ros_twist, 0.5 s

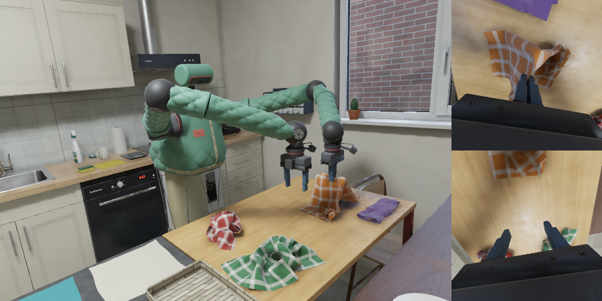R 835 -56 302, 0 0 -100, 100 4 0, 68. L 843 184 267, 0 0 -100, 2 -100 0, 4. Base. Camera 1498 -898 707, -77 60 -23, 63 78 -8

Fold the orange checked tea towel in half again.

right_twist: {linear: {x: 0.000, y: 0.000, z: 0.000}, angular: {x: 0.00, y: 0.00, z: 0.00}}
right_gripper: {position: 0.068}
left_twist: {linear: {x: 0.000, y: -0.005, z: 0.157}, angular: {x: 0.00, y: 0.00, z: -0.02}}
left_gripper: {position: 0.005}
cmd_vel: {linear: {x: 0.000, y: 0.000}, angular: {z: 0.000}}
